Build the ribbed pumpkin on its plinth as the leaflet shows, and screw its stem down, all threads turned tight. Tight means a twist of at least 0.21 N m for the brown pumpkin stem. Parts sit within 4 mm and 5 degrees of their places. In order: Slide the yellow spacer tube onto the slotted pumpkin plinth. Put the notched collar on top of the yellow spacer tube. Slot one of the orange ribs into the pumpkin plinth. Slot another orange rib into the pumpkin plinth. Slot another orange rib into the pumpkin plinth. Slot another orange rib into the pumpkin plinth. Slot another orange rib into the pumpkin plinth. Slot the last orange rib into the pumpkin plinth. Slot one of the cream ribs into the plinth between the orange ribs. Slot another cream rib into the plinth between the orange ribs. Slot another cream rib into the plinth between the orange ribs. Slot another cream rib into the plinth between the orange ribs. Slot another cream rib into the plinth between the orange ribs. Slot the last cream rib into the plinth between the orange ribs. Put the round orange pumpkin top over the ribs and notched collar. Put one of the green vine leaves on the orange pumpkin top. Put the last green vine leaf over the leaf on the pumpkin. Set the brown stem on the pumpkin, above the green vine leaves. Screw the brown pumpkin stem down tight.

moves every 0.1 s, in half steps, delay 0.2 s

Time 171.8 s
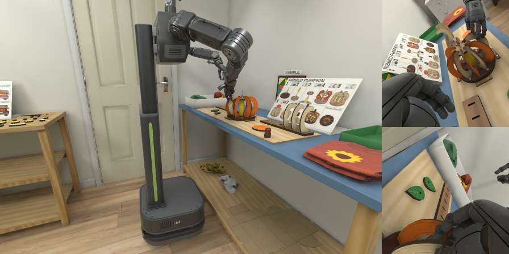C517 R565537532538590519481487597000t511534604i524544604m504547605r492536547l482535543e546472433 L564506612500600500441500581018t513476604i520445606m506446605r492466555l482467550e484445656

hold
Rt510533480i494484492
Ri500480490m500484490
Rt501530481i501478488m500488492
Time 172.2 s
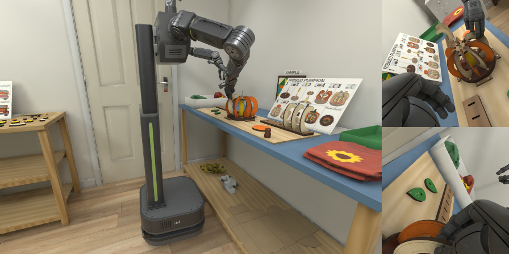C517 R565536533536592518480489597000t513534604i515547605m504545604r492536547l482535543e548470434 L564506612500600500441500581018t513476604i520445606m506446605r492466555l482467550e484445656

R499498498496492501500t491525485i496476486m500498499
R499498498491484502500t488525485m500503503
R499498498488478501500
R499498498486476501500t486525485i496476487
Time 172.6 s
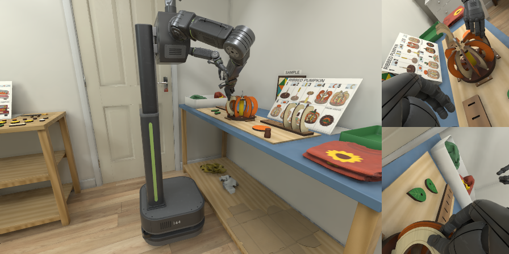C517 R565536532536592517479490597000t527540601i519548605m504533597r492536547l482535543e549469434 L564506612500600500441500581018t513476604i520445606m506446605r492466555l482467550e484445656

R499498498490482500500t485525485i496477488m500499500
R499498498493490501500
Rt485525484i496475486
hold
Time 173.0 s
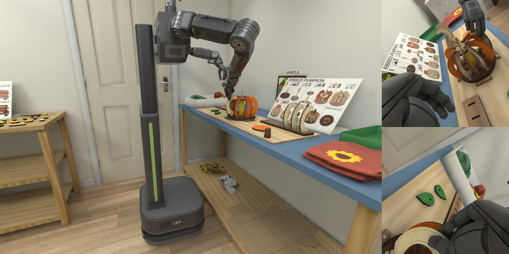C517 R565536532533593515466496594000t525539602i519549605m504537601r492536547l482535543e554462438 L564507612500600500441500581018t513476604i520445606m506446605r492466555l482467550e484445656

hold
R500498500499492498500t485526483i496477488m500499499e514480515
R500498500497480500500
R503498500494462499500i496478489e541436549
